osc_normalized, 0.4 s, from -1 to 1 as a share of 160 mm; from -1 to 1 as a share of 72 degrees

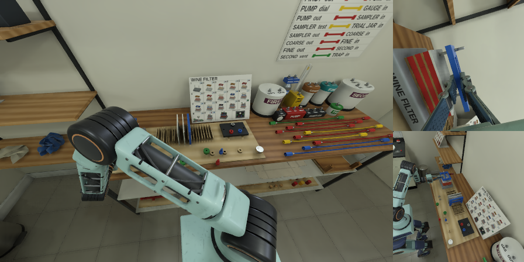R 495 462 147, 100 1 1, -1 0 100, 10. Base. Camera -1 124 639, 68 -9 -73, -14 -99 0

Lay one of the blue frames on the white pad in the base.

[0.001, 0.001, -0.035, -0.007, 0.002, -0.001, 0.66, 0.000, 0.000, 0.000]
